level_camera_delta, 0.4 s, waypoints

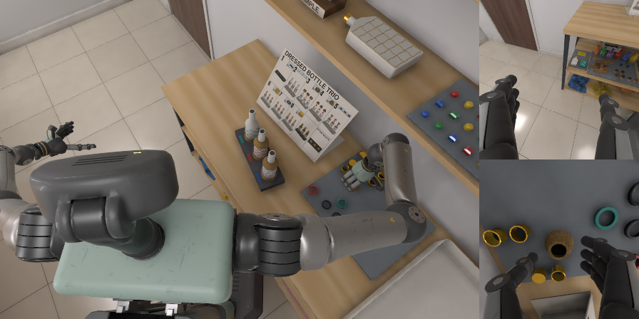R 450 1091 424, 2 100 0, -89 2 -46, 69, tips 0 -44 145, 23 43 147, 0 43 147, -23 43 147. L -727 1062 628, 49 56 67, 78 6 -62, 126, tips 0 76 145, 23 -74 146, 0 -73 147, -23 -74 147. Base. Camera 1155, -2 90 43, 100 3 0

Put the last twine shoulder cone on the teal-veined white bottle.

R500532500500501502489t500507500i500493500m500493500r500493500 L500500501499500500500t500500500i500500500m500500500r500500500 B501500500
